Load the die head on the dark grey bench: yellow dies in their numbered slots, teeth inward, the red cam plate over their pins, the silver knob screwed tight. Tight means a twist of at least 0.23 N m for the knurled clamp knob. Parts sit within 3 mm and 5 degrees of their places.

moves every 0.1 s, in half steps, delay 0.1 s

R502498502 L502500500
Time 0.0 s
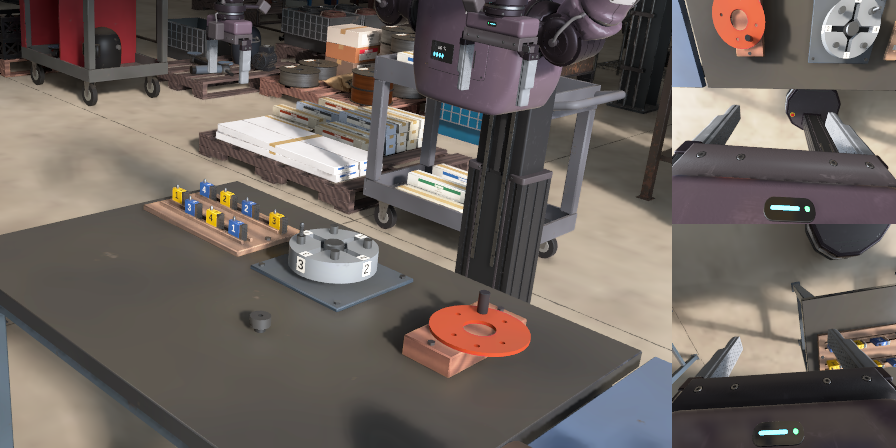C521 R446607749500600500567500426110e494516803 L567576607500600500433500574110e638503634

B502503506
B506510521
R504498496 L504500498 B509518537
B511522544
B510520539
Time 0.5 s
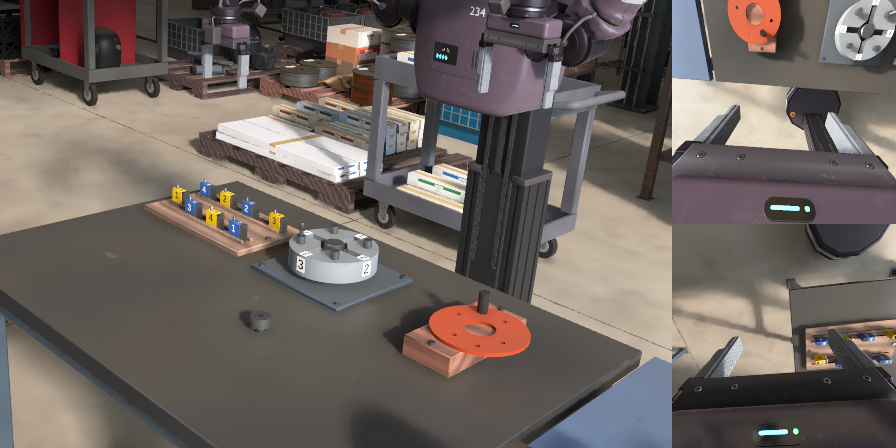C521 R446607728501600500574499432110e489516786 L581576598500600500426500568110e649503632

B507513524
hold
hold
hold
hold
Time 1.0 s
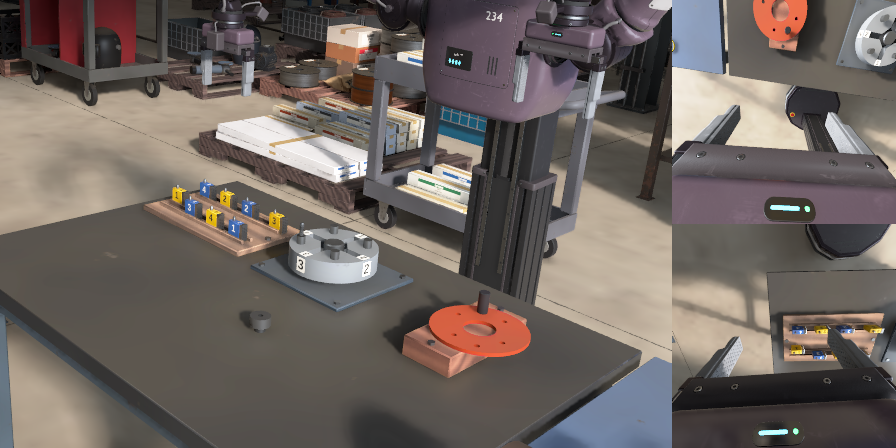C521 R448607720501600500576499435110e489516779 L588575595500600500424500565110e654503631

hold
hold
hold
hold
hold
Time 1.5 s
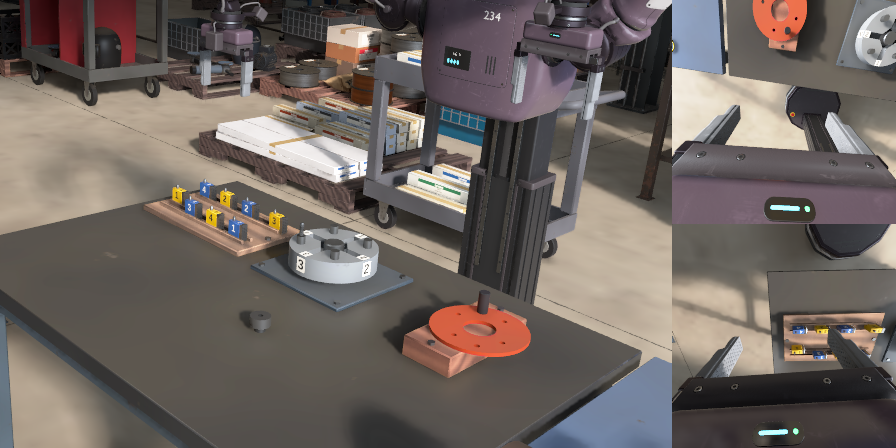C521 R448607718500600500577500436110e488516778 L588576593500600500424500564110e654503631

hold
hold
L506500494
L514498490500498504500
L520496486500496506500
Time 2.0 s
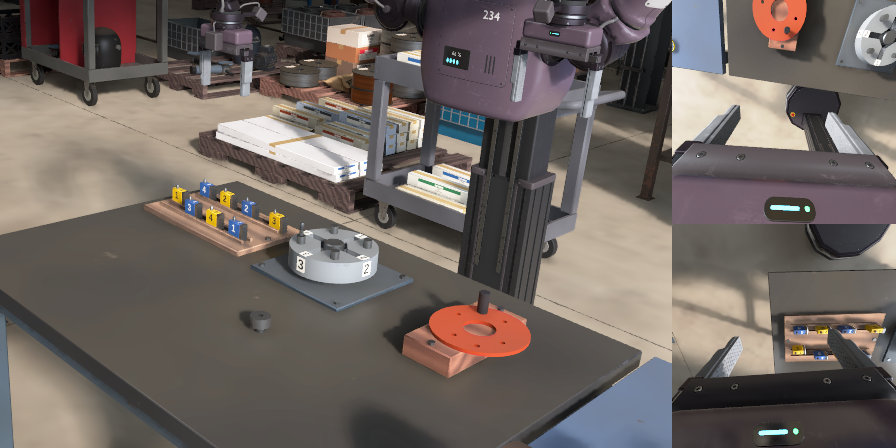C521 R448607718501600500577500436110e488516778 L589575593499600500423499564110e655504631

L528496482498494506500
L534496478498492508500e526510508
L538498474500492512500e532514510
L544500470500492512500e538522506
L550504468498492514500e542528506
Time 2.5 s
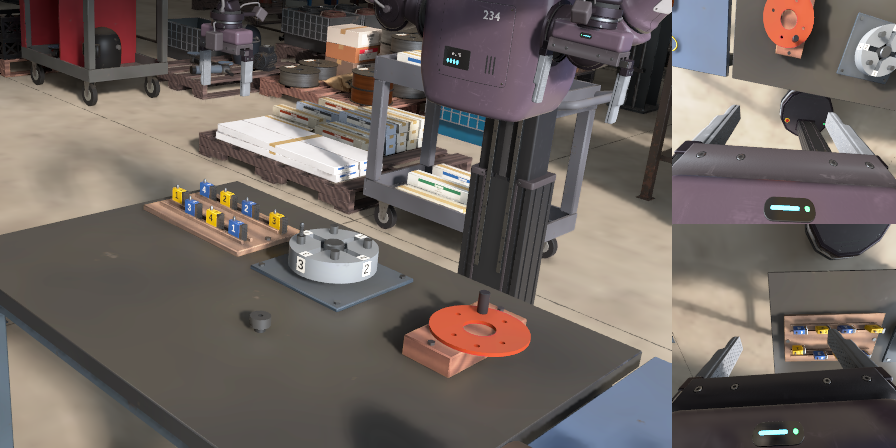C521 R448607718501600500577500436110e488516778 L598575586490599500419492559110e665508633

L552510468500492516500e546534506
L554518470502492516500e546540504
L552526472502492516500e544546502
L548534476502494518500e544554500
L542544480504496518500e542562498
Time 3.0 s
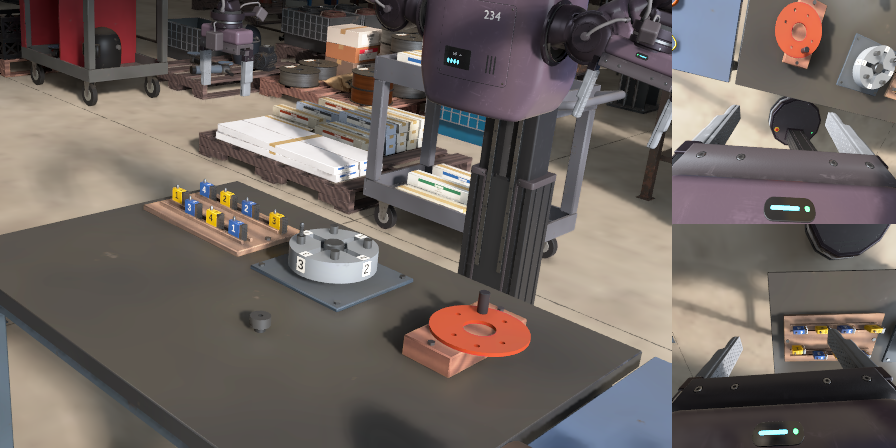C521 R448607718501600500577500436110e488516778 L612581577473596500418477552110e679521634

L532554484506500518500e534566492
L520564488506504518500e528570488
L506570492506506518500e520572482
L490574498506510516500e512576476
L474576504504514516500e502576472
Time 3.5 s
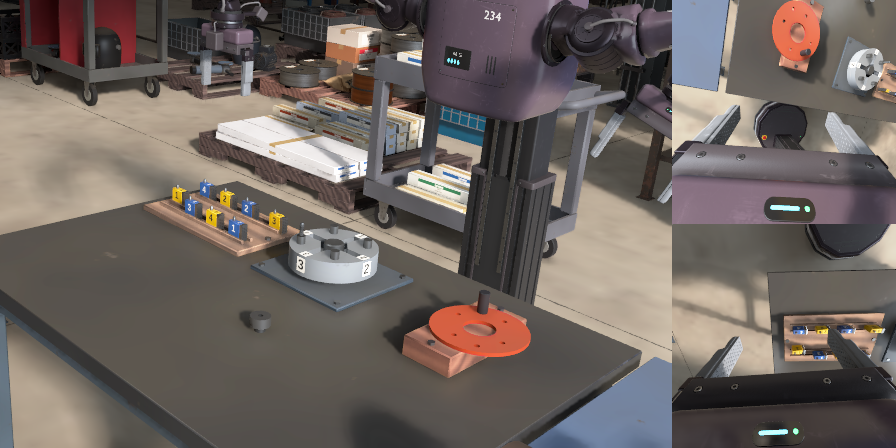C521 R448607718500600500577500436110e488516778 L615600573457590508426460554110e686541631

L458576508504518514500e490576464
L446574512504524512500e476574454
L436570519502528508500e468564454
L428562521498530506500e462558452
Re498498494 L424556523496532504500e452546452
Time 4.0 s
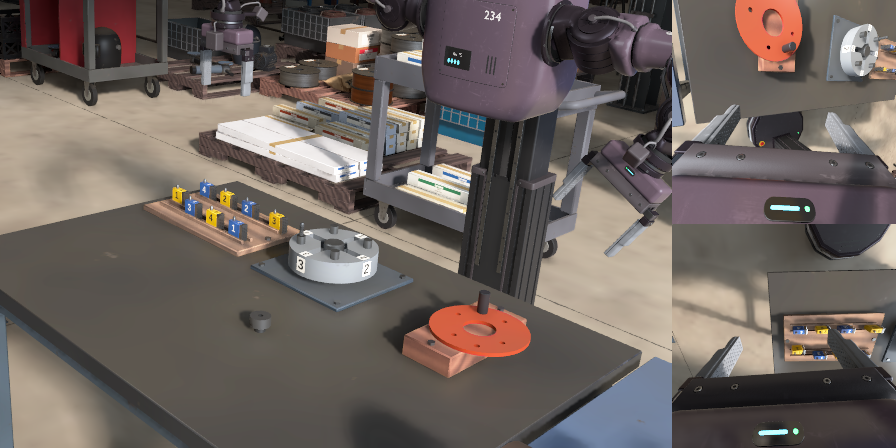C521 R448607718500600500577500436110e488516778 L599620576451585522446451568110e679559620

L422548525494536502500e444534450
L418542525490540500500e434524445
L426536523488538496500e434508451
L440528516486538494500e434498457
L448520512484538492500e432490461
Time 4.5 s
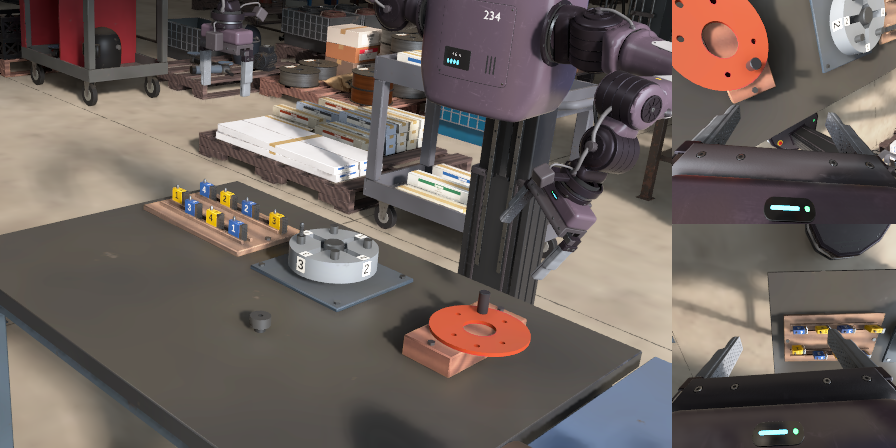C521 R448607718500600500577500436110e488516778 L579631582462588530473459587110e663564607

L456516506482534490500e434484465
L466510498480532488500e438474468
L474504492478532486500e438466476
L480498486478530486500e442466480
L488496482480526488500e450468486
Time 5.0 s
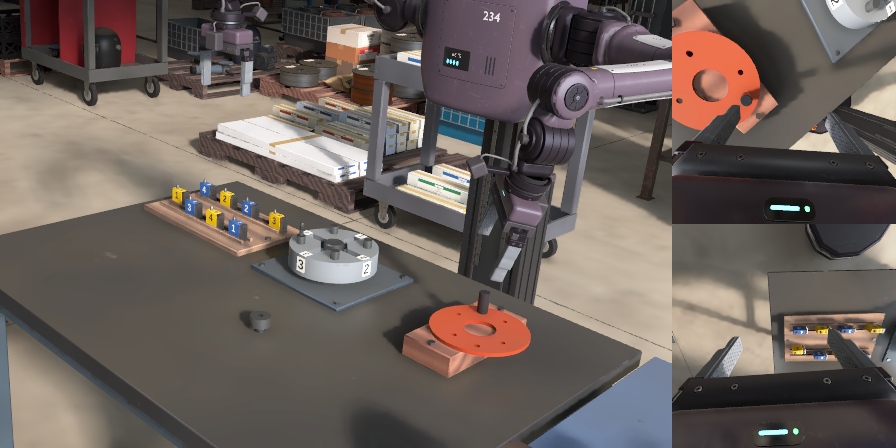C521 R448607718500600500577500436110e489515778 L569634580482596521500478598110e646556600

L494492478480522488500e454462492
L498490476480520488500e458466494
L500486476482516488500e462470496
L502484478484514490500e466468498
L504488480488512490500e472474500
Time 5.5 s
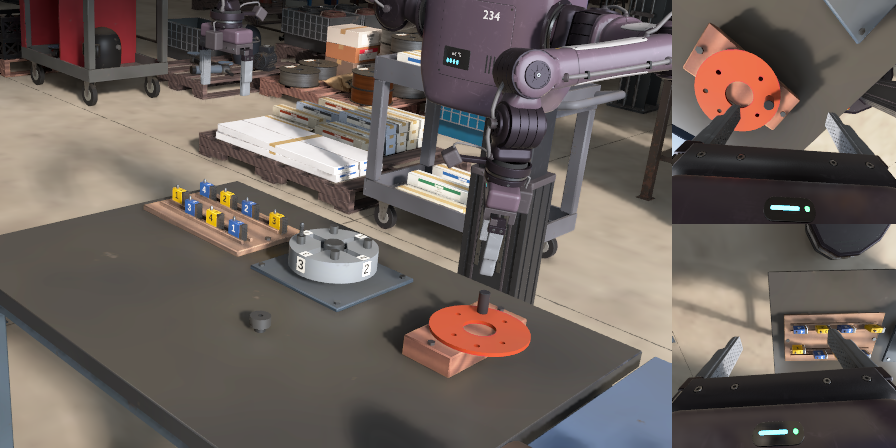C521 R448607718500600500577500436110e489516778 L568631574496600506516495598110e637547599

L504488482490508492500e476482500
L504490488492506494500e484488500
L504494494e490494500
L504498498498500500500
hold
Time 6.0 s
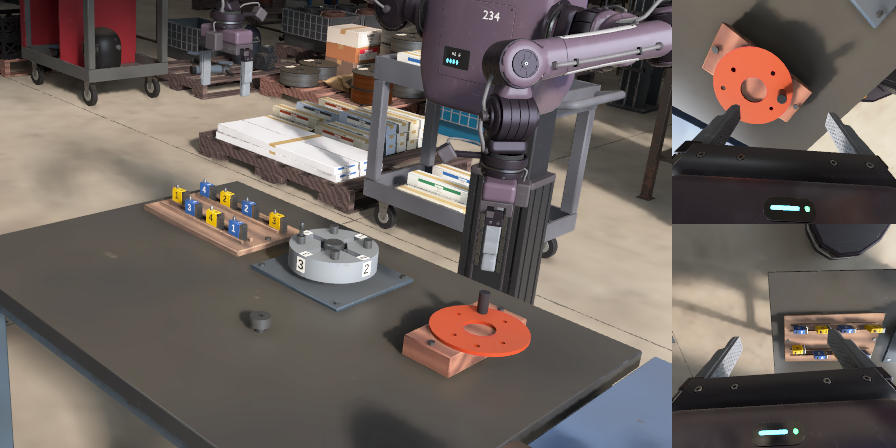C521 R448607718501600500577500436110e489516778 L568629570500600500521500598110e635544599

hold
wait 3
L504498504
hold
hold
hold
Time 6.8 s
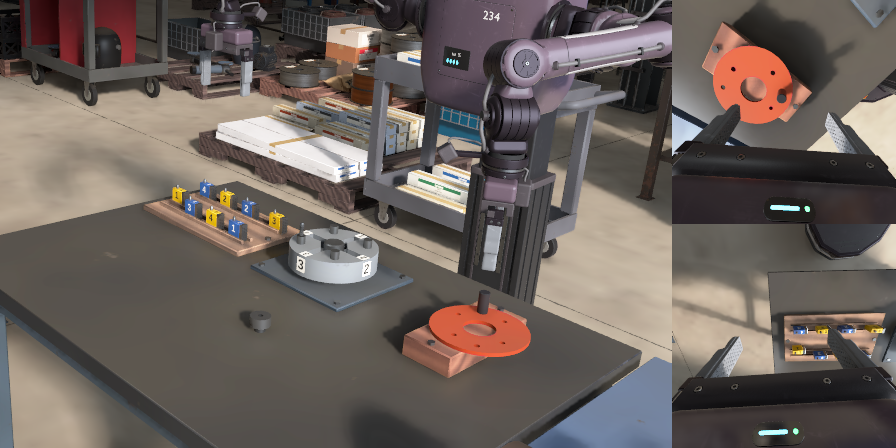C521 R448607718501600500577500436110e489516778 L569629571500600500521500598110e635544599

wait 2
R500500506498500500500
R498500512
R496502516496500500500
R496504518494502498500
R496506520494502498500
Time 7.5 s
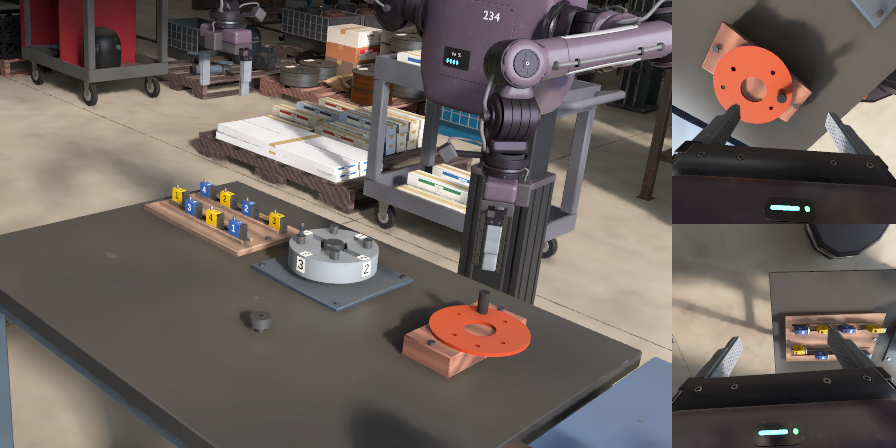C521 R447608720501600498576498435110e489518782 L569629571500600500521500598110e635544599

R496508522494500498500e498524524
R496512522492498498500e498530528
R498518522490498496500e498532528
R502520520490496496500e498536528
R504524516490494496500e496542526
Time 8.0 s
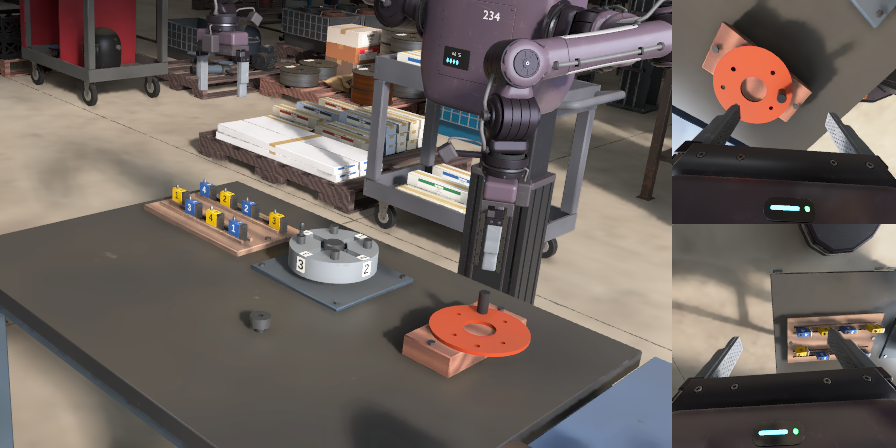C521 R446611726504599489577490437110e490526791 L569629571500600500521500598110e635544599

R508530510488492494500e494548524
R512534502488490494500e492552522
R516538494488488494500e490556518
R520540486486484494500e488558512
R524540476486480494500e484566508
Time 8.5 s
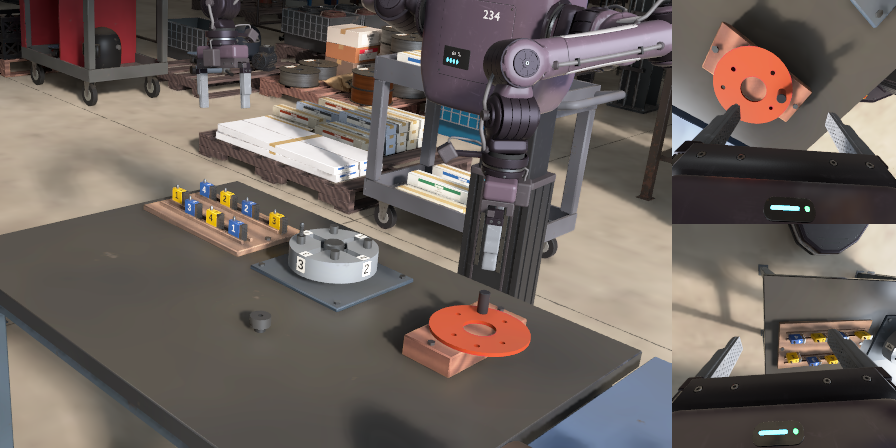C521 R448621726511597478582478446110e489540797 L569629571500600500521500598110e635544599

R528538466488478494500e478564498
R530538458488474496500e476558490
R532534452488470498500e474556484
R534530446488468498500e470552474
R536526444490466500500e468546464
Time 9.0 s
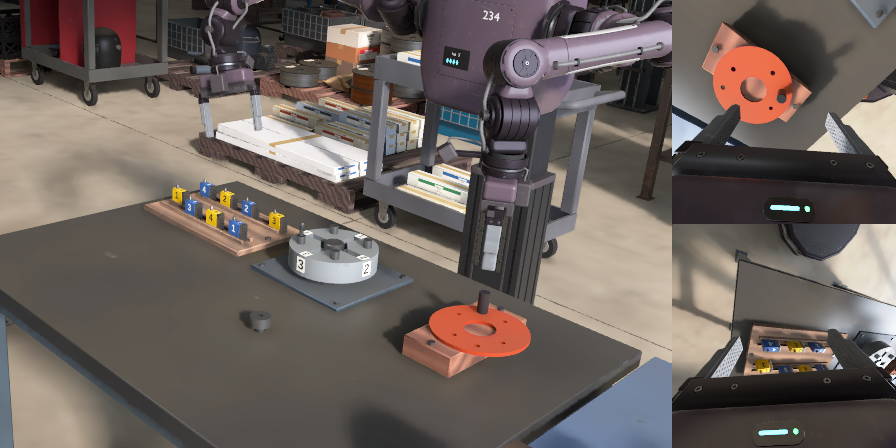C521 R455632715522593471591470472110e483555794 L569629571500600500521500598110e635544599

R534522444492462502500e468544462
R532516442492462506500e468534454 Le494500500
R530510444494460508500e468522452
R526504448494460510500e468512448
R520500454496460510500e470504446
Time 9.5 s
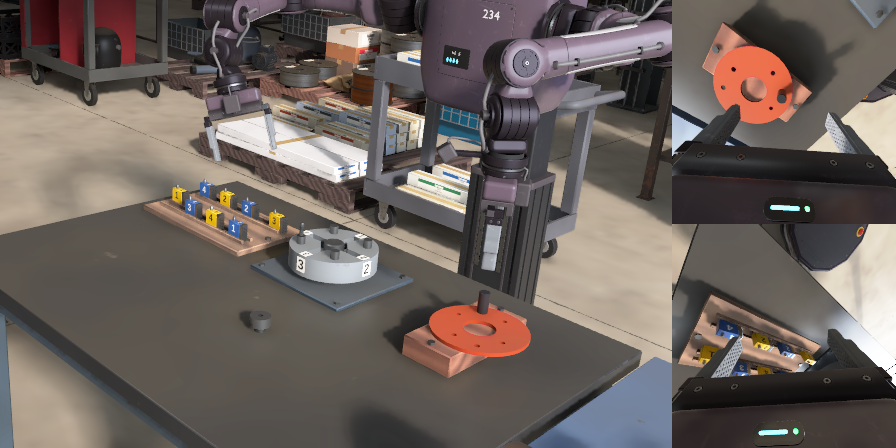C521 R463637699529592474596473509110e475562782 L568629571500600500521500598110e635544599

R516498460500460514500e472496444
R510494464502462516500e476488444
R504492468502464516500e478480446
R498490476502466516500e482476452
R494486482504468518500e486470456
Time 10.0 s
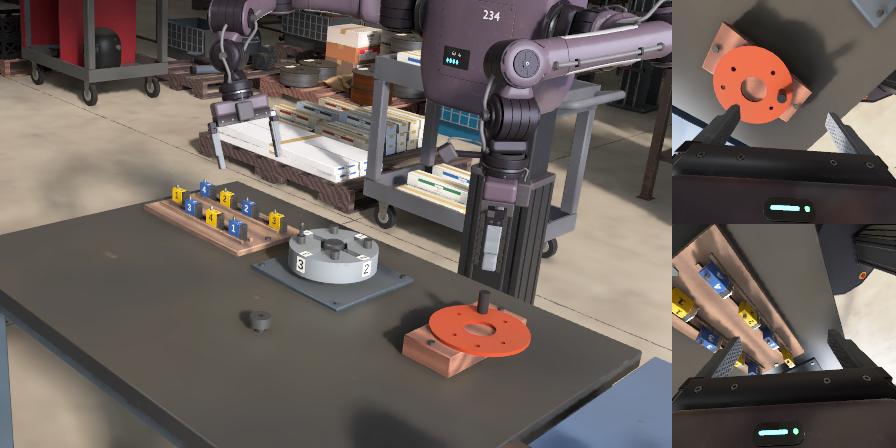C521 R465637688524596484588485544110e469558769 L569629571500600500521500598110e635544599

R490484486506472518500e488468458
R486484490506474518500e492470460
R482484494506476516500e494472466
R482482496506480516500e498468468
R482482498506484514500e498472472
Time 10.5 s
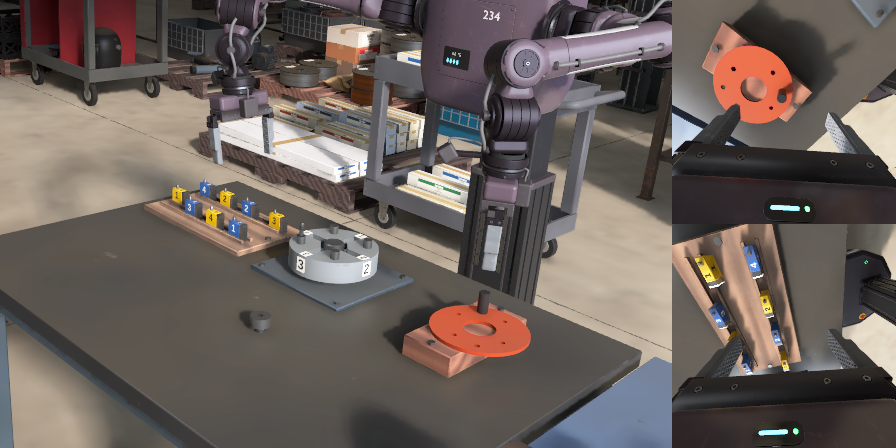C521 R461632685511599494576495565110e467549760 L569629571500600500521500598110e635544599

R484482500504486512500e500476476
R486486502504488510500e500478480
R490490504504492508500e500486482
R492490502502494506500e502484484
R496494502502496504500e500492488
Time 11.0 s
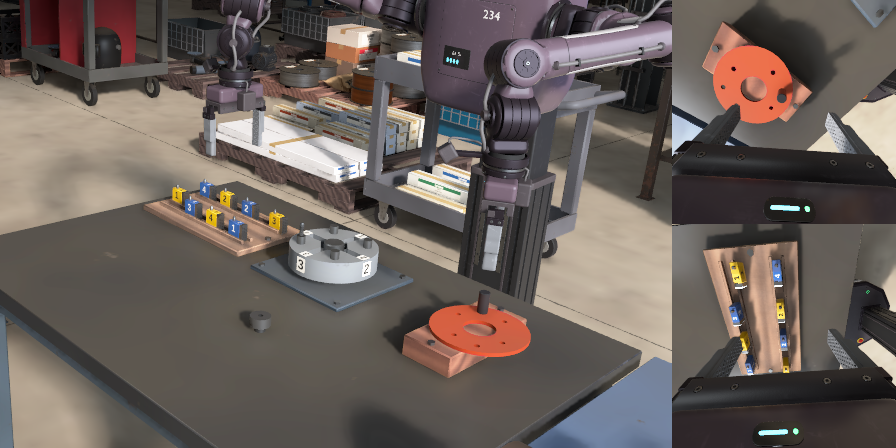C521 R457629685501600500568499573110e467544756 L569629571500600500521500598110e635544599

R500496502e498500490
Re500496492
hold
hold
hold
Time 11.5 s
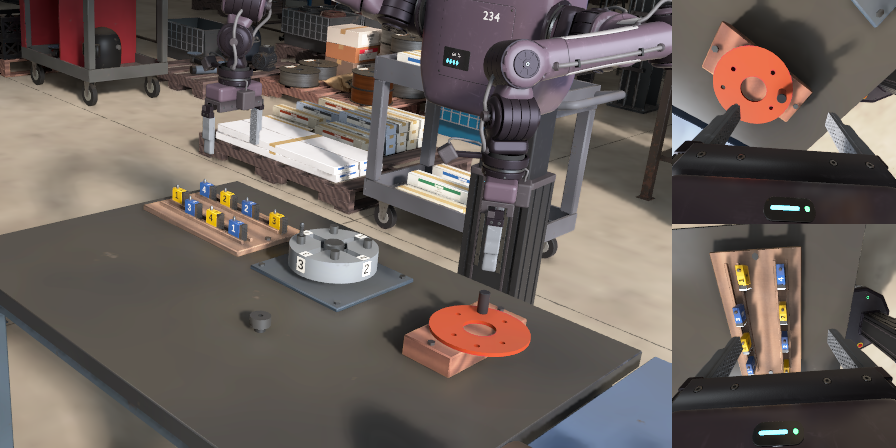C521 R456628685500600500567500574110e467544756 L569629571500600500521500598110e635544599

hold
hold
R504498502
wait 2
R502522502500502500460
R502546502500502500460e496508488
R502556500500502502460
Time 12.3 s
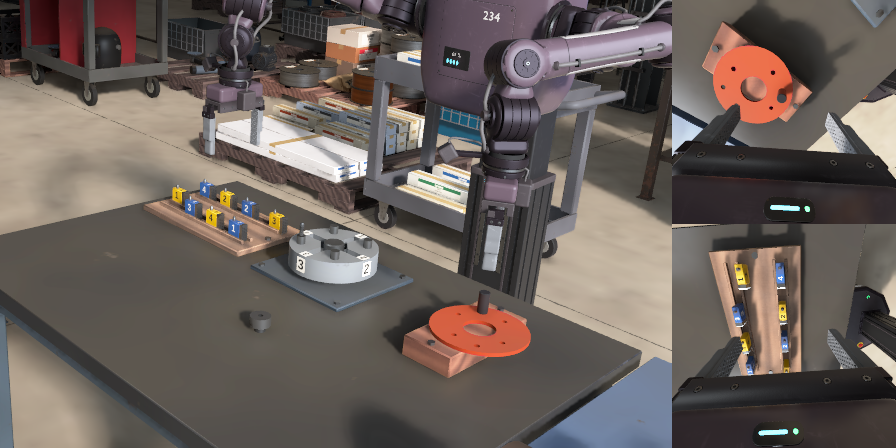C521 R457632685501600501568499574110e467545755 L569629571500600500521500598110e635544599

R500554498498502502500
R502550500498504500500
R502540500498504500460
R502522500500502500460
R502504502500500500464
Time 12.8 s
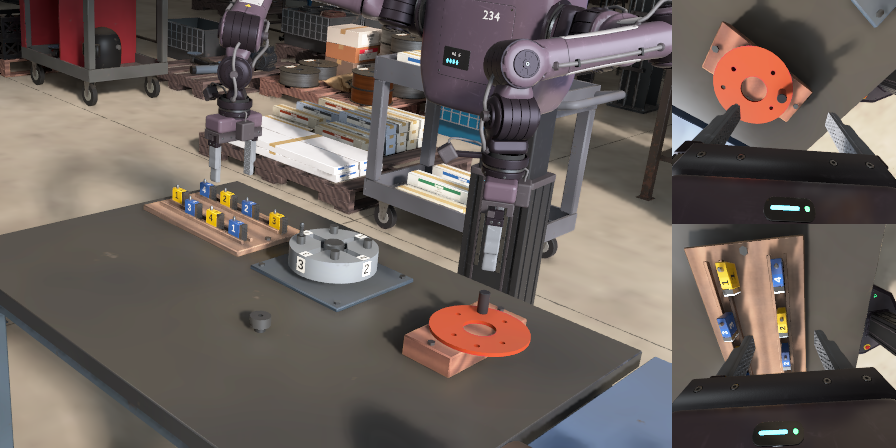C521 R457646684500600500570500572061e466549753 L569629571500600500521500598110e635544599

hold
hold
hold
hold
R496522504
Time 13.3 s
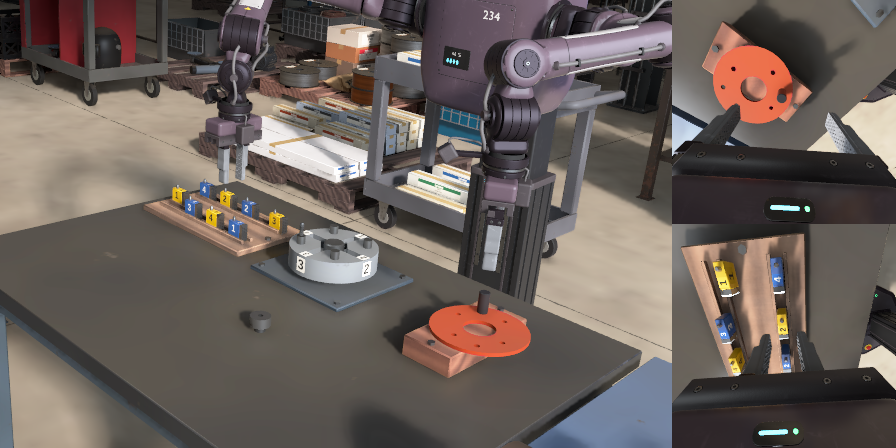C521 R457646684500600500569500572032e466549753 L569629571500600500521500598110e635544599

R492542508
R496544508
R500532502
R502516502
R502504502
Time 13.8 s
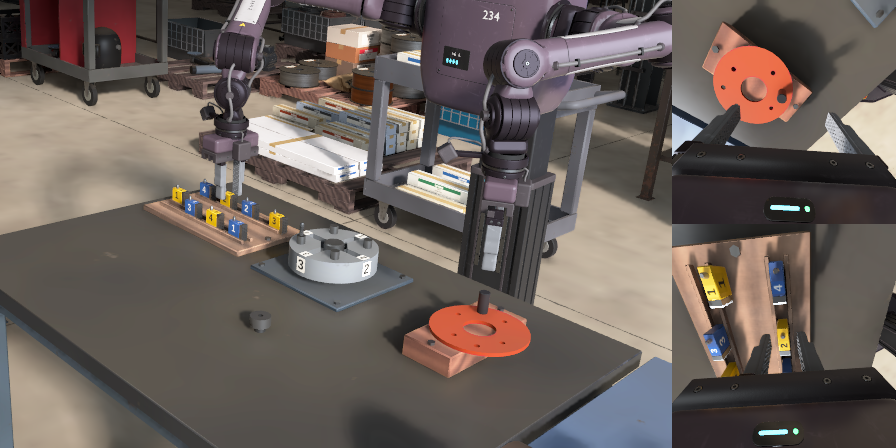C521 R455655685500600500570500572032e465552751 L569629571500600500521500598110e635544599

hold
hold
R502498500500500500468 L502498502500500500460
L502498502500500500460
L502498502500500500460
hold
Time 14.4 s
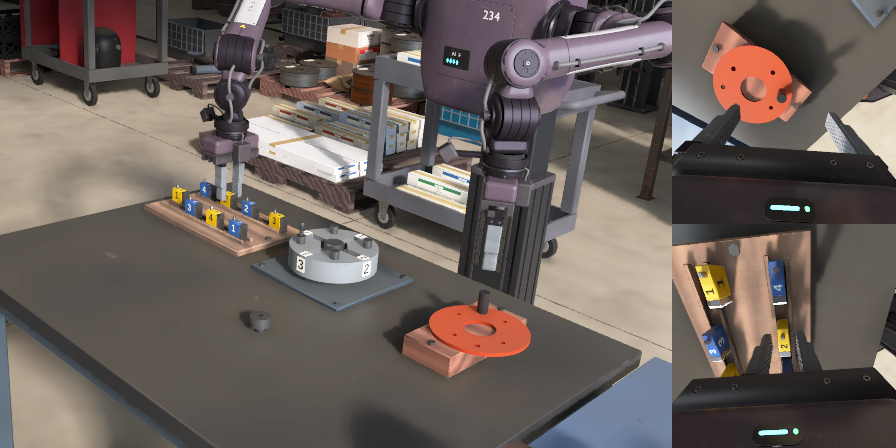C521 R455655685500600500569500572015e465552751 L569629571500600500521500598110e635544599

hold
L502500502500500500460
L502500500500500500460
L502498500500500500461
L502498502
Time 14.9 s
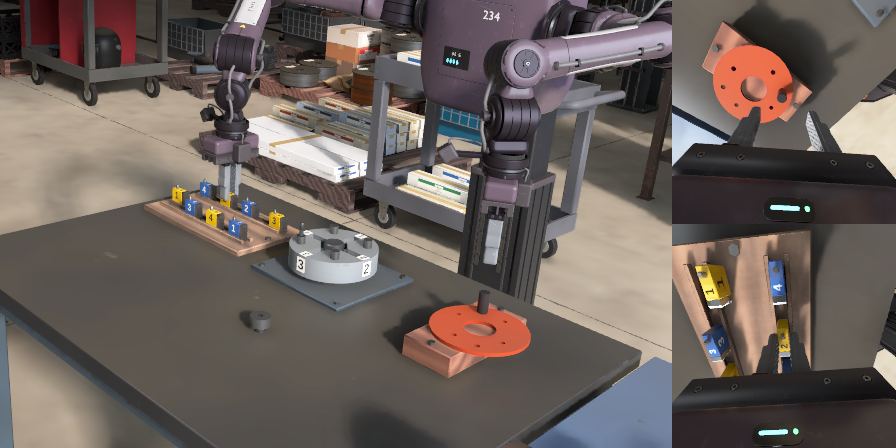C521 R455655685500600500569500572013e465552751 L569629570500600500521500598044e635544599

hold
R502494502 L500504502
R502468502e502484500 L500526500e484498498
R502438500500496502500e504472504 L502548498e484500498
R510420492500476502500 L504552498
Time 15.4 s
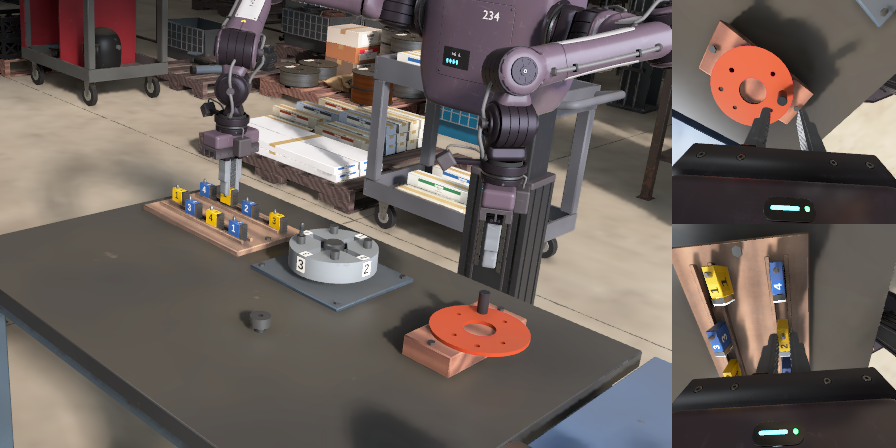C521 R455648685499600500569501573013e466549753 L568635570500600500521500598034e633544599

R522418478500452500500 L504546498
R538436458500436500500 L502528500
R554460440502426500500
R561478430502422500500e505474422
R561490428500424500500e511474418 L502498500
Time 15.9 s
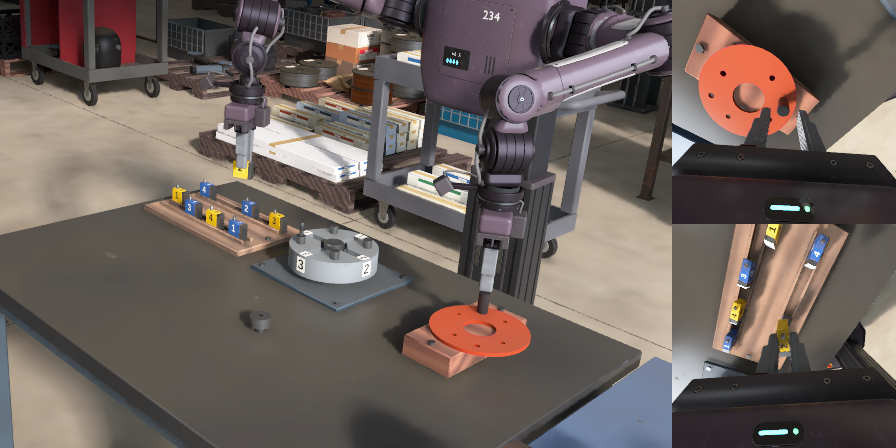C521 R466634672500600500513500599013e467541742 L569642570500600500521500598034e632547599

R561494430498424500500e515480418
R561494430498422500500e519484418
R563494430500422500500e525486416
R561496430500424500500e531488416
R561496430500424500500e535488420
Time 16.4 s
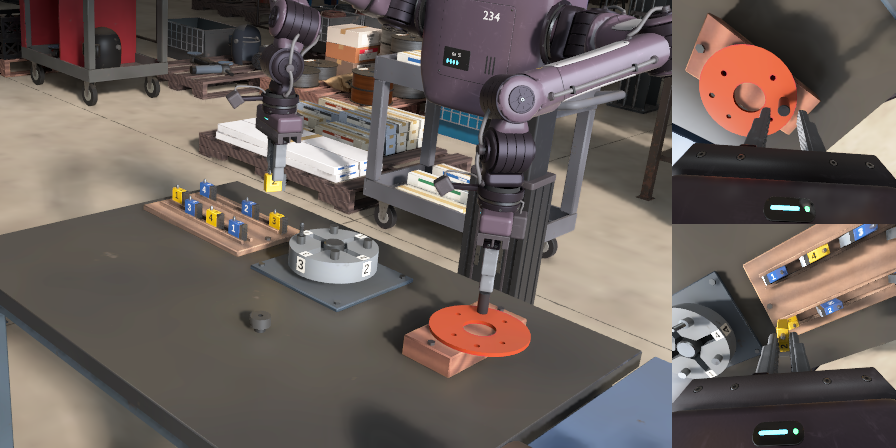C521 R483633651500600500442500582013e473536720 L569642570500600500521500598034e633547599

R561494430500422500500e541488420
R561494430498422500500e549490420
R561496430498424500500e555492424
R561494430500424500500
R561494430500422498500
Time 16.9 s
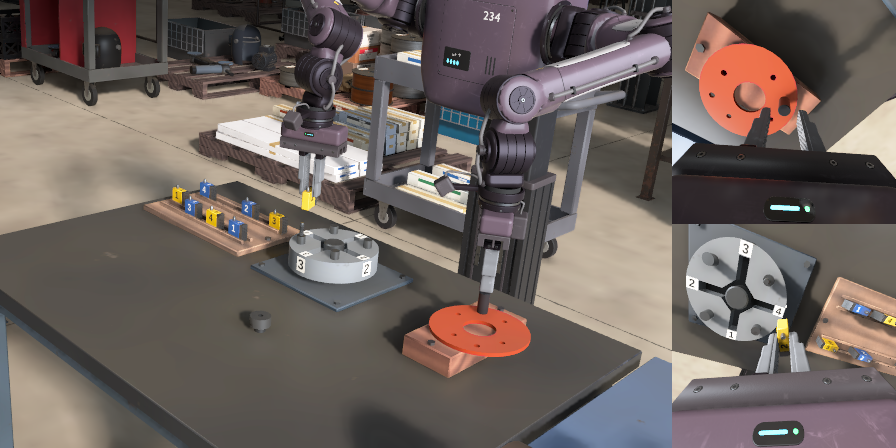C521 R501632630500600500402500520013e487533699 L569642569500600500521500598034e633547599

R559498432498422500500
R557504436498422500500
R550510444500424500500
R540518454500426500500e560526452
R526528472498432500500e534538466
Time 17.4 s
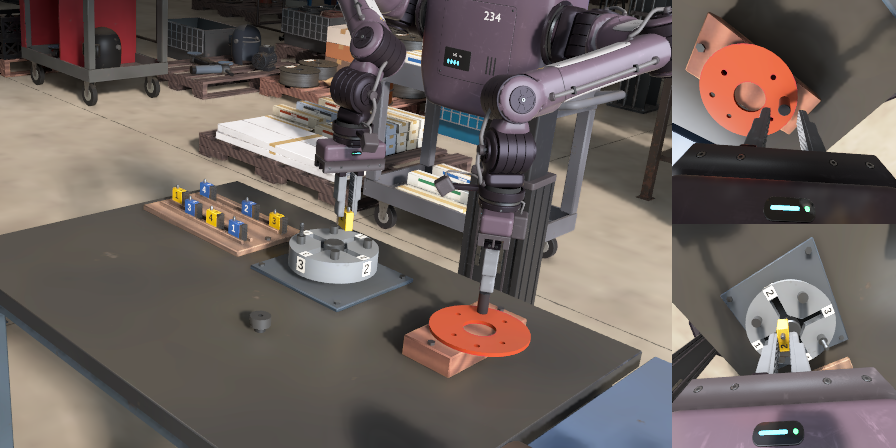C521 R515635612500600501414500449013e506535683 L569642569500600500521500598034e633547599

R512532488498444500500e512542480
R504520498498470500500e506528488
hold
R500498506500498500500
hold
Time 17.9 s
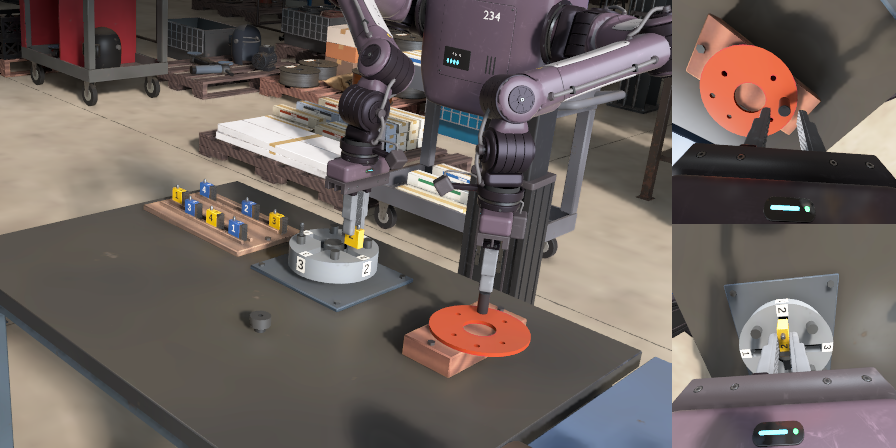C521 R517640610500600500431500428013e507540681 L569642570500600500521500598034e632546599

hold
hold
hold
R498496504 L498496504
R498496506
hold
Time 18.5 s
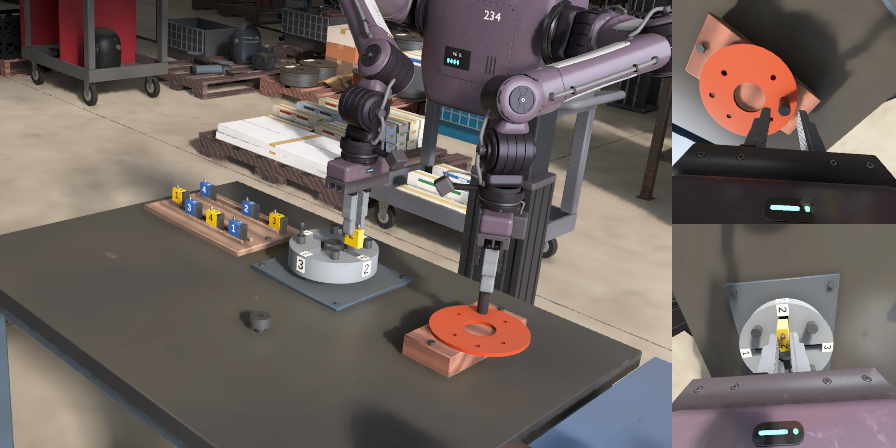C521 R517639610500600500431500428013e506540681 L569642569500600500521500598034e632546599

L500498504
hold
hold
R498508504
R498516504
R500516504e498528494
